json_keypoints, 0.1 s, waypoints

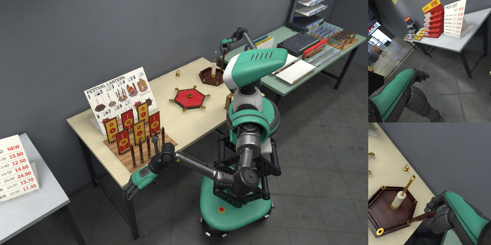R 140 -805 182, 1 0 -100, 92 -38 1, 10, tips 15 33 125, 24 59 125, 6 58 126, -10 42 60, -21 40 54. L 494 553 330, 1 0 -100, -89 -45 -1, 96, tips 15 12 123, 21 -106 124, 4 -106 125, -13 -107 122, -28 -104 102. Base. Camera 290 1180 1323, 5 -72 -69, -100 -10 3
{"right": {"points": [139.2, -804.9, 302.3, 126.3, -799.5, 182.1, 154.1, -811.1, 182.4], "thumb": [14.7, 33.0, 124.5], "index": [24.0, 58.6, 125.1], "middle": [6.0, 57.8, 125.9], "ring": [-9.5, 41.7, 59.6], "little": [-21.3, 40.3, 54.5]}, "left": {"points": [492.5, 553.0, 450.5, 441.9, 527.3, 329.9, 545.7, 579.1, 331.1], "thumb": [15.1, 12.0, 123.1], "index": [21.1, -105.7, 124.2], "middle": [4.0, -106.3, 125.3], "ring": [-12.5, -106.9, 121.6], "little": [-28.1, -104.4, 102.2]}, "base": [0.0, 0.0, 0.000]}

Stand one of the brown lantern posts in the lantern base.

{"right": {"points": [137.3, -806.2, 292.8, 128.4, -802.2, 172.8, 146.9, -809.6, 172.8], "thumb": [15.0, 38.4, 123.4], "index": [23.0, 55.8, 124.7], "middle": [6.6, 54.5, 124.8], "ring": [-9.6, 41.9, 59.4], "little": [-21.1, 40.2, 54.4]}, "left": {"points": [492.5, 553.2, 450.4, 441.9, 527.5, 329.8, 545.7, 579.3, 331.0]}, "base": [0.1, -0.6, 0.001]}
